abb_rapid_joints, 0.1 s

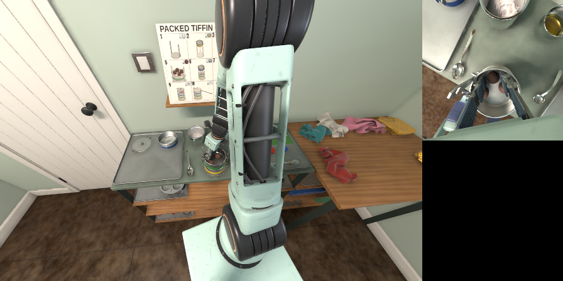R joints 4 20 -9 134 33 21 -74, 411 -44 85, 18 11 -98, 50 -86 0, 38. Torso joints 354. Base. Head -20 48. Camera -6 108 688, 63 -23 -74, -34 -94 0
MoveAbsJ [4.2,19.6,-9.2,134.1,33.4,21.1,-73.6], vmax, fine, tool0;
g_MoveTo 38.2;
Set_torso [353.8];
Set_base [0.0,0.0,0.0];
Set_head [-20.0,48.0];

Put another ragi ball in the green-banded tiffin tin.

MoveAbsJ [4.0,19.2,-9.5,134.1,33.1,21.3,-73.3], vmax, fine, tool0;
g_MoveTo 47.1;
